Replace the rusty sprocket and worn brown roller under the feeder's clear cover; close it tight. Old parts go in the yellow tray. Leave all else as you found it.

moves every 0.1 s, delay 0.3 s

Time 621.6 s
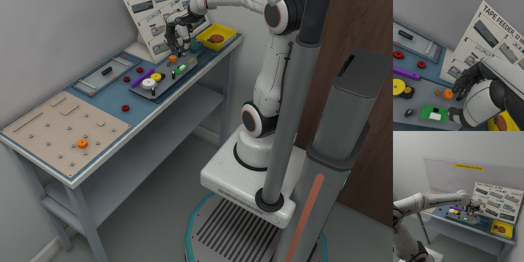C544 R478694565501600501435500576034t522539677i534594678m509594678r486557594l470556584e553599460

R466500453499508501500
R464500451499508501500
R464500450498508500500
R463500448498508500500
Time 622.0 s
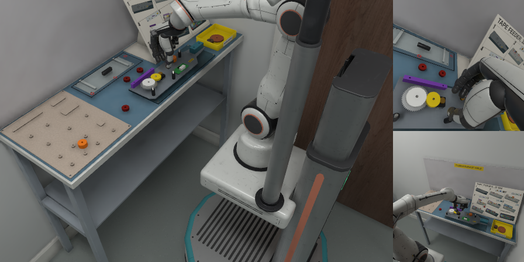C544 R464694544501600501445500583034t522539677i534594678m509594678r486557594l470555584e561600454

R463500448498508500500
R463501448498508500500
R462501448498508500500
R462501448498508500500
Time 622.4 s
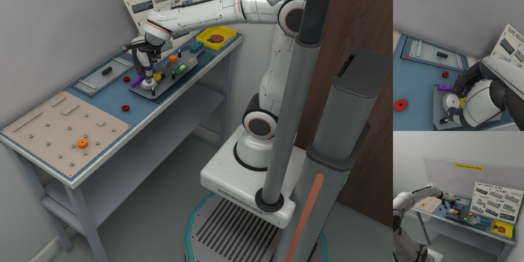C544 R449694522501600502456499590034t522539677i534594678m509594678r486557594l470556585e561600459

R463500448498508500500
R463500448498508500500
R463501448498508500500
R464501449498508500500
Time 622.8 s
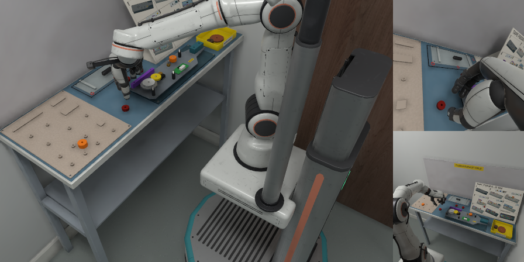C544 R433694499501600502467498594034t522539677i534594678m509594678r486557594l470556585e549599464

R464501450498508500500
R467501453498507500500
R471502459498506500500
R477507468498505500500
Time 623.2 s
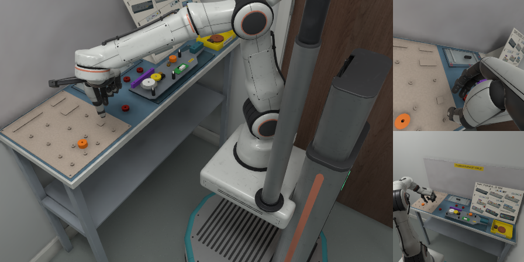C544 R417693476501600502479498598034t522539677i534594678m509594678r486557594l470556585e530602460

R483514477498504500500
R490519487
R495521494
R499514499
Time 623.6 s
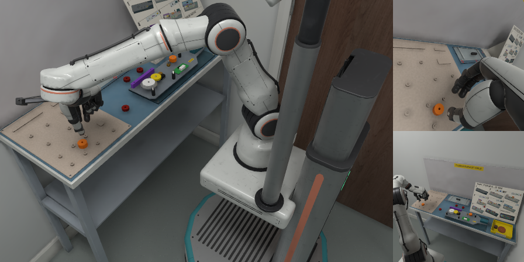C544 R406695459501600502488498599034t522539677i534594678m509594678r486557594l470556585e513608453

hold
hold
hold
hold
